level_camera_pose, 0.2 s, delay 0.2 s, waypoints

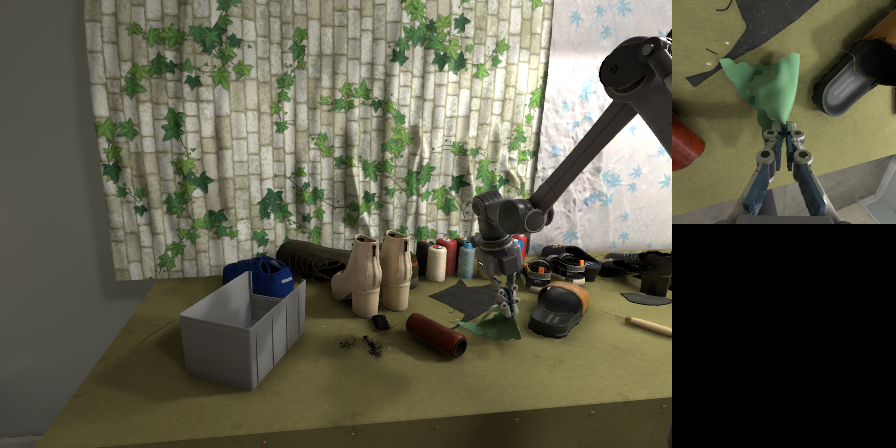R 371 396 813, 30 95 6, 94 -31 14, 3. Camera 477, 0 26 97, 100 -1 0
R593599453530595506594469514003

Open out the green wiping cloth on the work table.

R587591446502600501597498477000
